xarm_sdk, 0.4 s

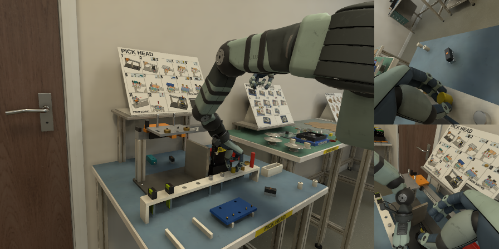R 482 -150 391, -28 50 -82, 87 50 0, 29, tips 12 18 105, 20 60 105, 5 61 105, -8 34 55. L 473 -30 82, 1 0 -100, 48 88 0, 10, tips 13 -28 104, 20 -52 105, 5 -50 104, -9 -34 54. Base. Camera -27 565 401, 79 -58 -21, -58 -81 5
right.set_servo_cartesian([481.6, -149.8, 390.9, 179.7, -35.3, 120.0])
right.set_gripper_position(309)
right.move_thumb(12.3, 18.4, 104.8)
right.move_index(20.1, 59.8, 105.0)
right.move_middle(4.8, 60.8, 105.3)
right.move_ring(-8.1, 34.0, 55.3)
left.set_servo_cartesian([473.5, -29.8, 81.5, 179.7, 0.2, 151.3])
left.set_gripper_position(110)
left.move_thumb(12.6, -28.1, 104.0)
left.move_index(19.9, -52.4, 105.1)
left.move_middle(4.9, -49.8, 104.4)
left.move_ring(-8.8, -33.8, 53.8)
base.move(0.0, 0.0, 0.0)

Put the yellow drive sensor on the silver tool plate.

right.set_servo_cartesian([481.5, -150.0, 390.9, 179.7, -35.3, 120.0])
right.set_gripper_position(311)
right.move_thumb(12.5, 18.2, 104.2)
right.move_middle(4.7, 60.7, 105.2)
right.move_ring(-8.1, 34.0, 55.4)
left.set_servo_cartesian([475.3, -26.5, 146.0, 179.7, 0.2, 153.8])
left.set_gripper_position(0)
left.move_thumb(13.5, -35.6, 101.6)
left.move_index(18.8, -45.2, 103.1)
left.move_middle(4.7, -46.6, 103.1)
left.move_ring(-8.8, -33.8, 50.4)
base.move(-0.1, -0.1, 0.0)
